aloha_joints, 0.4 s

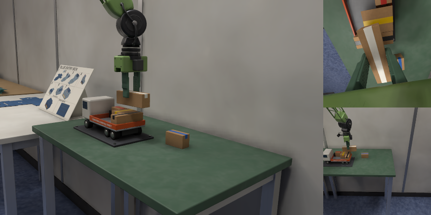R joints -2 30 114 0 35 62, 754 21 156, 1 0 -100, 86 50 1, 36. Torso joints 645. Base. Camera 563 -960 313, 29 94 -19, 96 -29 3
[-0.031, 0.532, 1.997, -0.006, 0.604, 1.078, 0.35, 0.645, 0.000, 0.000, 0.000]

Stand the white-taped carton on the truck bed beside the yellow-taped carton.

[-0.128, 0.474, 2.134, 0.006, 0.528, 1.231, 0.27, 0.645, 0.000, 0.000, 0.000]
